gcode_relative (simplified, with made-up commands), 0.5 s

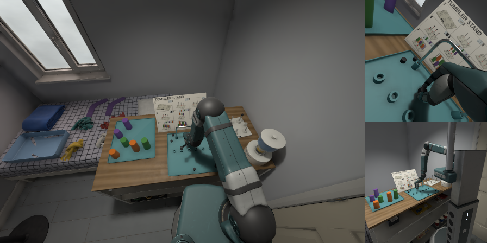R 503 259 51, 0 1 -100, 88 47 0, 5, tips 15 32 125, 16 60 126, 7 44 68. Base. Camera 13 188 959, 60 12 -79, 20 -98 0

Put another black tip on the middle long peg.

G91 G1 X19.1 Y-104.8 Z40.4 A-0.1 B-0.4 C-11.9 S0.0
M100 (thumb) 0.6 0.9 -0.5
M100 (middle) 0.1 0.2 -4.2
